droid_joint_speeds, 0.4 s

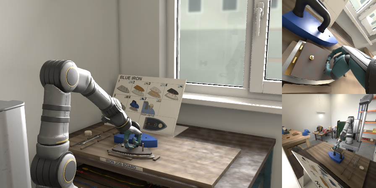R joints -6 4 -6 122 -39 28 62, 476 -43 37, -2 2 -100, 85 -53 -2, 1, tips 14 29 90, 18 46 92, 6 38 52. Torso joints 422. Base. Camera -578 -574 498, 89 42 -19, 42 -91 -1

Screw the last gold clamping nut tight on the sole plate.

[-0.21, 0.47, 0.00, -0.61, 0.21, 1.15, 1.26, 1.00, 0.000, 0.000, 0.000, 0.000, 0.000, 0.000, 0.000, 0.000, 0.000, 0.000, 0.000, 0.000, 0.000]
